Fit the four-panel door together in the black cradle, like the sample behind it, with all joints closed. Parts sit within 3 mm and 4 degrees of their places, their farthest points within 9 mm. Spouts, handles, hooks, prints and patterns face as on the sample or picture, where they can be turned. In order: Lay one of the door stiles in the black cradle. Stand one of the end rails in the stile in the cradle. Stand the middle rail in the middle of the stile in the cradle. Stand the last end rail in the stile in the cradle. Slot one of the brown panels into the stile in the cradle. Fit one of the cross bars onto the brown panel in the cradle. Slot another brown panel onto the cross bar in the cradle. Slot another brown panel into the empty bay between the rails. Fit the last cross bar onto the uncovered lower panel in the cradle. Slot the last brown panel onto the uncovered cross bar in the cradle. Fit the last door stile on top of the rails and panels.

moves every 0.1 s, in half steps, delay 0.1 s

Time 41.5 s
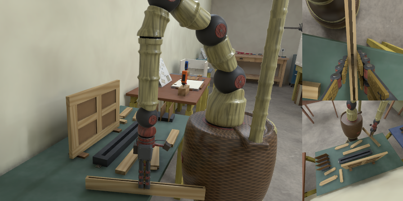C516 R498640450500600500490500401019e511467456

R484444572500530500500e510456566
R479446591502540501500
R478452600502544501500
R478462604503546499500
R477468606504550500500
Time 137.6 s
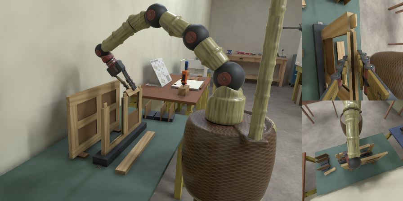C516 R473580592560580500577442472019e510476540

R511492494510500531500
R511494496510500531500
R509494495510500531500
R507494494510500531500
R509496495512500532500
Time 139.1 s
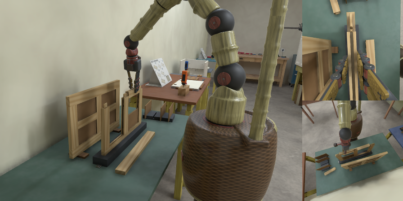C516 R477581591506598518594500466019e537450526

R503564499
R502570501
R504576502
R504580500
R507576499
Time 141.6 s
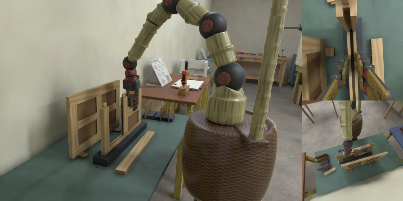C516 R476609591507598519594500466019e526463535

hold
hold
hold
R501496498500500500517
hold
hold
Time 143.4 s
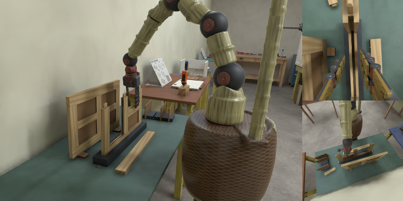C516 R476601591507598519594500467036e530458532

R501442498
R501442498
R503440499
R504440500
R505440502500500500488
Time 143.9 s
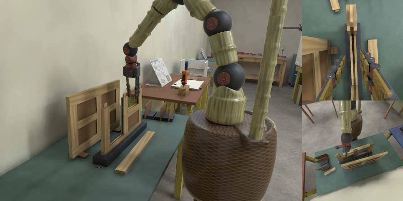C516 R476587591507598519594500467036e536452527

R514438517
R526438535
R539442561
R545450581
R546470594501498498500
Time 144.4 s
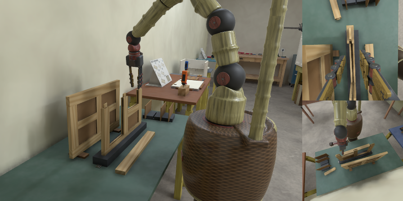C516 R482572601506598519594500467029e543448529

R540488603
R535508603503498499500
R532522601503498499500
R526536599503496499500
R525544598
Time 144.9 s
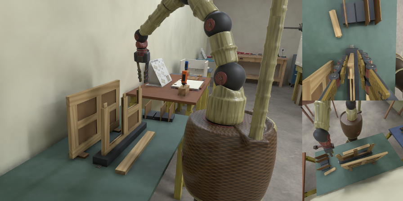C516 R491573628507598518595499468024e542456544

R522552595504496502500
R520558589
R519564587504496502500
R518566584
R516570583503496499500
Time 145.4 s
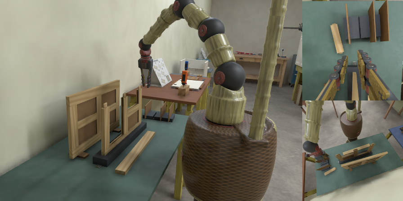C516 R496588652506598519596500471024e540472562

R515572581
R516576579
R516574579504498502500
R518570578504496502500
R521562572
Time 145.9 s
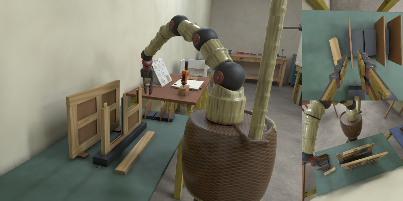C516 R499607674506598519596499473024e539495578

R515560546
R507552518
R500530500
R500508496
R501496498
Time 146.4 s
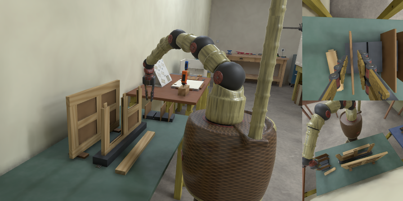C516 R501620683506598520597500474024e539505583

hold
hold
hold
R498514495
R495530491
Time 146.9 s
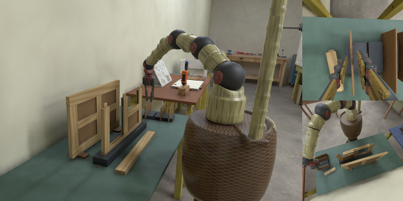C516 R501620683505598521597500474024e539506583

R497538492
R499528497
R502522501
R504518502
R503510499
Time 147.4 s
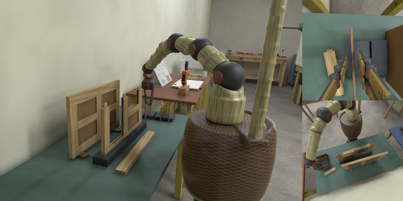C516 R500629683506598521597500474024e538512585

hold
hold
R503496497500498500476
hold
hold
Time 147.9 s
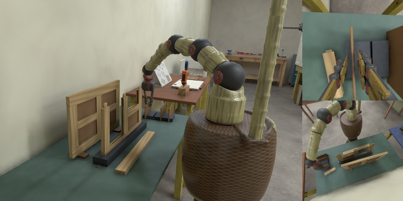C516 R501630683505598521597500475024e538513585

hold
hold
hold
hold
hold
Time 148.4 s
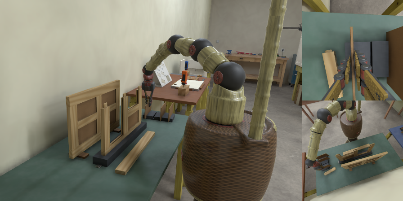C516 R501630683505598521597500475006e538513585

hold
hold
hold
hold
hold
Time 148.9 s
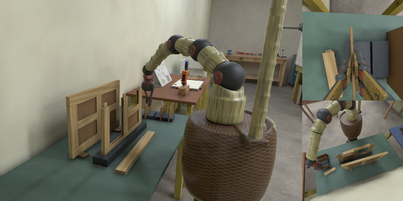C516 R501630683505598521597500475005e538513585

hold
R502472496
R502450496
R504432491501500498500
R507432479500500496500
R509418465498502490500
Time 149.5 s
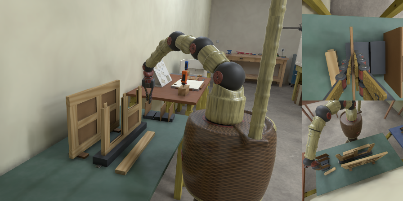C516 R501621682506598521597499475005e538504582

R514408449495502482500
R513404436493502477500
R513406427492502474500
R506410422491504472500
R503416418491504472500
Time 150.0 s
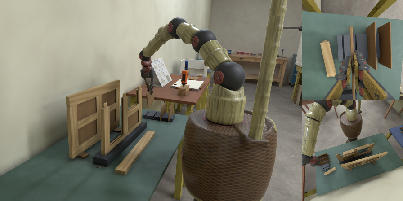C516 R503599667522596517595483474005e535486571

R498420414490504469500
R494424410490504469500
R486426408489504471500
R479430408491504472500
R471434406491504472500
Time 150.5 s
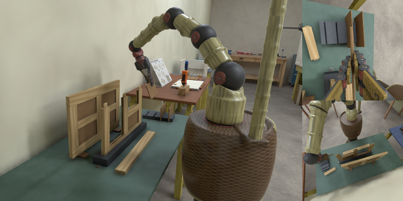C516 R501580645546588509587458474005e528478560

R464438408491504472500
R454442410491504476500
R449446412492504479500
R441450415
R434456416498504495500
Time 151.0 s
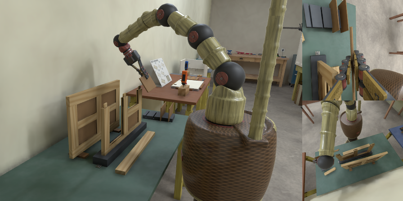C516 R490565623563578503576440475005e518477551

R426464419
R421472421498502499500
R417480426498502499500
R419488431
R433496444
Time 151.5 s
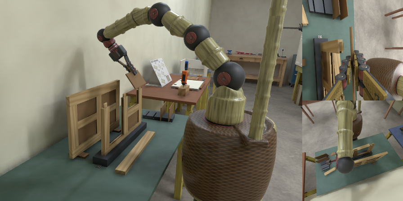C516 R470558603564577501574438474005e508479542

R449500458500502500500
R476498476
R493498490
hold
hold
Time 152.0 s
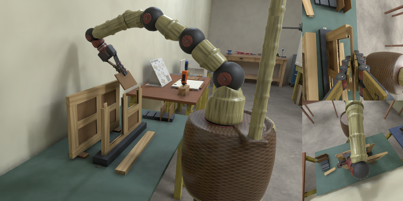C516 R460559596564577501574438473005e503483540

hold
R502496496
hold
hold
R504496495
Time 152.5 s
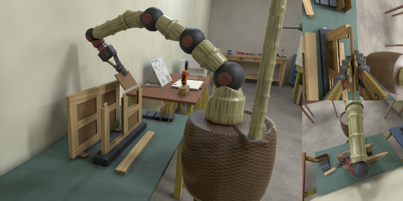C516 R460559596564577501574438473005e503483540

hold
hold
hold
R507514494499502502500
R511528494
R514526502
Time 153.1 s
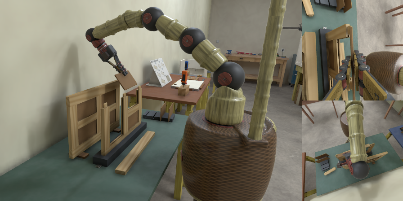C516 R461561595564577500574439473005e504483540

R511510509
R508502508
R506498501500500500500
R503496497
hold
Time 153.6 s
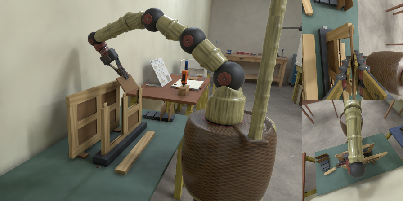C516 R463564597564577499574439473005e504483541

hold
R502500495
R501502492
R502506490
R504506491
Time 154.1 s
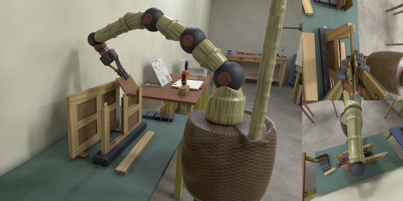C516 R462565596564577499574439473005e504483541

R505508493
R503506497
R503508499
R503508499
R503510497
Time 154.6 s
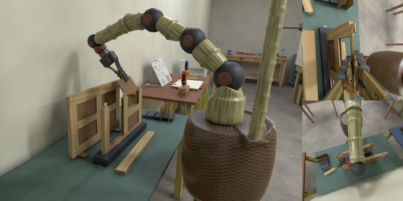C516 R462568596564577499574438473005e503485541

R503496497
hold
hold
R503496497
hold
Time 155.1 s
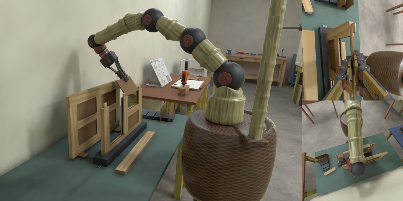C516 R463568596564577499574438473005e504484541

hold
R511490494505500513500
R519486491510500526500
R527482488511500533500
R528484486512500532500
R523488488510500531500
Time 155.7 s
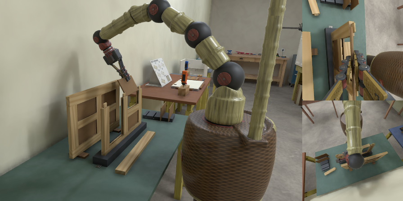C516 R466566594549587505584454470005e516467535

R522488490510500531500
R525490489510502531500
R528492486510502531500
R525494487511500529500
R525496487510500526500
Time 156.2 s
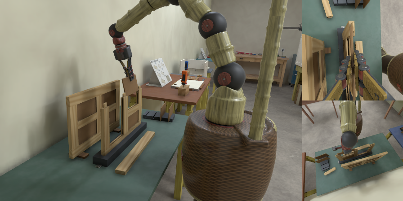C516 R472564592523596514592482466005e534450525

R522498490509500524500
R519498491506500520500
R511498494503500512500
hold
hold
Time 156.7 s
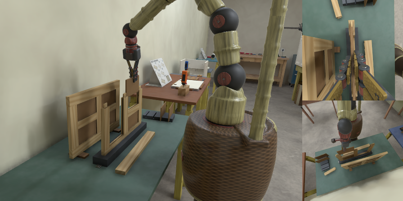C516 R476564590507598520594500466005e543445521

hold
R503496497
R506492496
R503478497
R503462499
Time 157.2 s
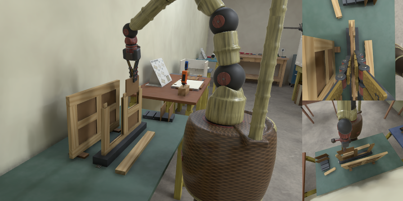C516 R476564590507598520594500466005e544445520

R501452498
R501454498
R496468500499500493500
R490484502495500482500
R482498505492500474500
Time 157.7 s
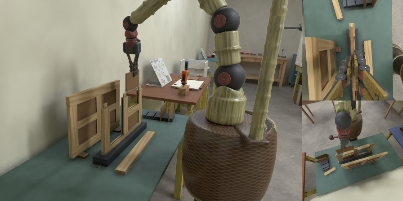C516 R476555591510598519594497466005e542444520

R474504508490500469500
R474506508489500467500
R477504507489500465500
R480502506489498465500
R480502506489498465500
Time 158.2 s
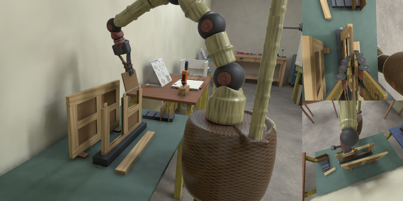C516 R469557593538592509589467467005e522459531

R477502507490500467500
R479504508490500469500
R482504505492500473500
R488502501494500480500
R496498498497500488500
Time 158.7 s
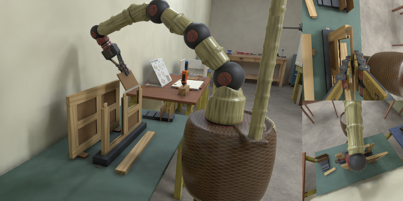C516 R463558595561579502576442472005e506479539

hold
hold
hold
hold
hold
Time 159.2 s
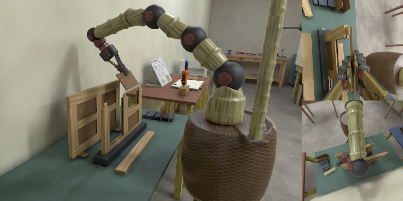C516 R462558595564577501574439472005e505481539

R503498499
R503498499
hold
hold
hold
R504514495
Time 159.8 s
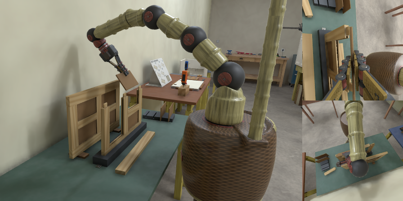C516 R462559596564577501574439472005e505481539

R504530495499500502500
R506528501
R508510508
R508498508
hold
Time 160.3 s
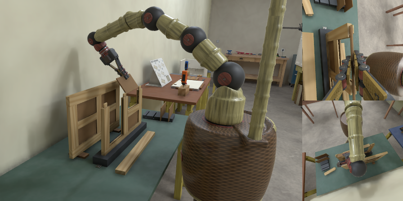C516 R463564597564577500574439473005e505482541

hold
hold
hold
hold
R503494497
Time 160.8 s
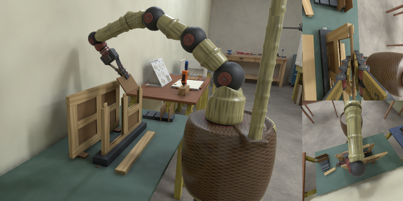C516 R463564597563577501574439473005e505482541

hold
hold
hold
hold
R502500495
R504504491
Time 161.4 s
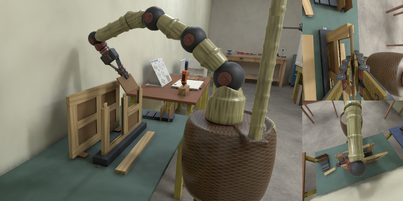C516 R463564597563577501575439473005e505482541

R503506488
R501506492
R502506495
R503508497
R504508500
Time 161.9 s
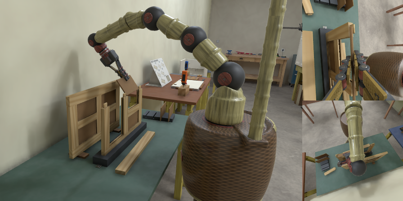C516 R463566596563577501574439473005e504482540

R503508499
R503510497
R503496497
hold
hold
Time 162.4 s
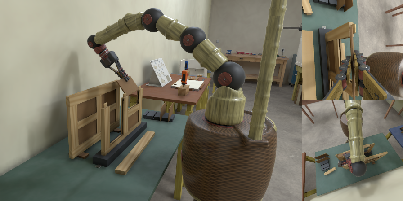C516 R463567596564577501574439473005e504483540

R503496497
hold
hold
R511490494505500513500
R519486491508500526500
R527482488511500533500
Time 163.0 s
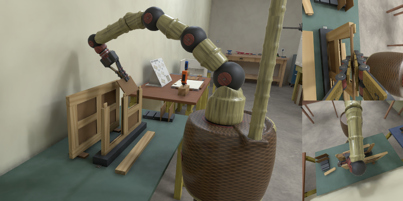C516 R464566595560580503577443471005e509475538

R527484488511500533500
R525488489510500533500
R523490488510500531500
R525494489510500531500
R525496487510500531500
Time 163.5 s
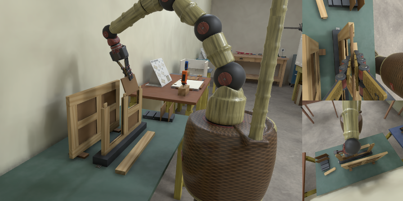C516 R470563593535593513590471467005e527455528

R527498488509500530500
R526502490507500529500
R524504491504500526500
R519508491504500521500
R511508494501500513500
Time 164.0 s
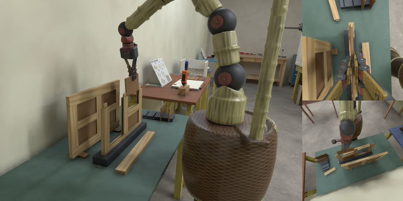C516 R476562591511597522594497466005e543445520

R506508496
R503508499
hold
R504504500
R505490498
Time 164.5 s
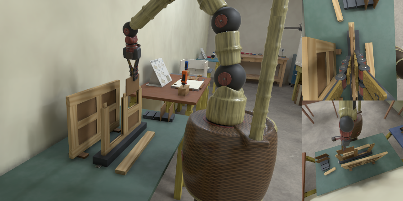C516 R476563590507597524594502466005e544444519

R505472498497500501500
R503456499
R502448496503500499500
R499460497501500494500
R491476500498500486500
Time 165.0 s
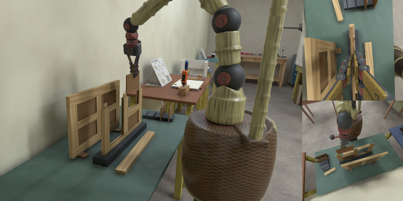C516 R477555590507597523594501466005e547442517

R482496505491500476500
R474506508488500468500
R473512512487500466500
R475510511487500466500
R477508507487500466500
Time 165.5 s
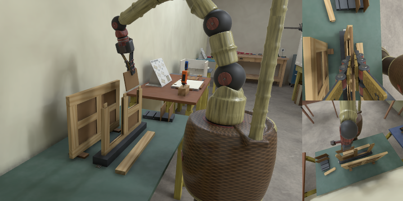C516 R471556593531594514591476467005e528454527

R478506506485500465500
R477508507487500466500
R478510510487500466500
R482508507489500471500
R488506503492500479500
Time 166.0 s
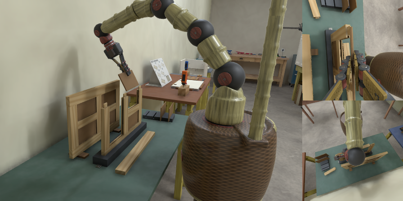C516 R464558595558582503579445472005e508476538

R496500498496500489500
R503496497
hold
hold
hold
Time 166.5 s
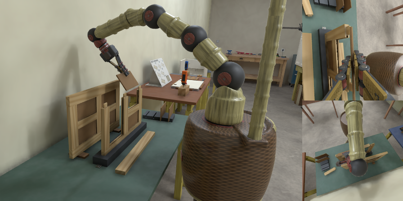C516 R463559596563578501575439473005e506480539

R501498498
R501498498
hold
hold
R503496499
hold
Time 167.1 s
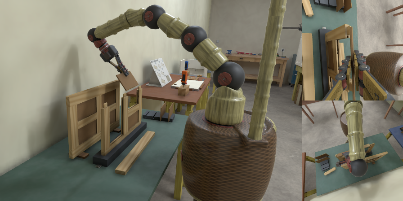C516 R463559596563578501575439473005e505481540

hold
R502514495501500498500
R503528493
R505526498
R508508508
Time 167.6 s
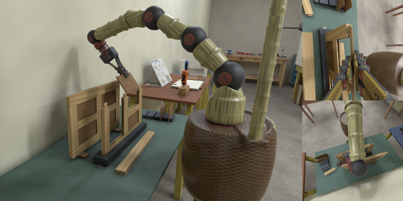C516 R462563596564577501574439473005e504483540

hold
hold
hold
hold
hold
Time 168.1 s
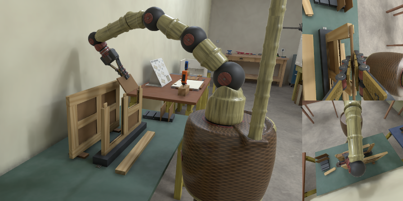C516 R463564597564577501574439473005e505483541

hold
hold
R505494498
hold
hold
hold
